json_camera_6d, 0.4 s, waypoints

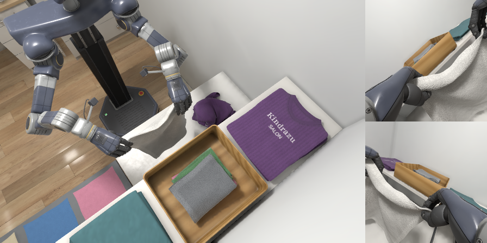R -215 87 874, 47 27 84, 73 42 -54, 0, tips 16 43 123, 21 57 125, 4 55 124, -12 51 122, -28 53 109. L -17 -46 927, 13 65 75, -32 -69 65, 0, tips 16 -41 123, 20 -58 126, 4 -55 125, -12 -50 122, -28 -52 109. Base. Camera 1286, 0 -37 -93
{"right": {"position": [-0.215, 0.087, 0.874], "rotation": [0.502, -0.865, 0.001, 0.727, 0.421, -0.542], "gripper": 0.000, "thumb": [0.016, 0.043, 0.123], "index": [0.021, 0.057, 0.125], "middle": [0.004, 0.055, 0.124], "ring": [-0.012, 0.051, 0.122], "little": [-0.028, 0.053, 0.109]}, "left": {"position": [-0.017, -0.046, 0.927], "rotation": [-0.937, 0.326, -0.122, -0.324, -0.686, 0.652], "gripper": 0.000, "thumb": [0.016, -0.041, 0.123], "index": [0.020, -0.058, 0.126], "middle": [0.004, -0.055, 0.125], "ring": [-0.012, -0.050, 0.122], "little": [-0.028, -0.052, 0.109]}, "base": [0.000, 0.000, 0.000]}

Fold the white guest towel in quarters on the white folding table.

{"right": {"position": [-0.215, 0.087, 0.874], "rotation": [0.502, -0.865, 0.001, 0.727, 0.421, -0.542], "gripper": 0.000, "thumb": [0.018, 0.059, 0.116], "index": [0.020, 0.046, 0.121], "middle": [0.005, 0.052, 0.123], "ring": [-0.012, 0.051, 0.122], "little": [-0.028, 0.053, 0.109]}, "left": {"position": [-0.017, -0.046, 0.927], "rotation": [-0.937, 0.326, -0.122, -0.324, -0.685, 0.652], "gripper": 0.000, "thumb": [0.017, -0.058, 0.116], "index": [0.021, -0.045, 0.122], "middle": [0.005, -0.051, 0.123], "ring": [-0.012, -0.050, 0.122], "little": [-0.028, -0.052, 0.109]}, "base": [0.000, 0.000, 0.000]}
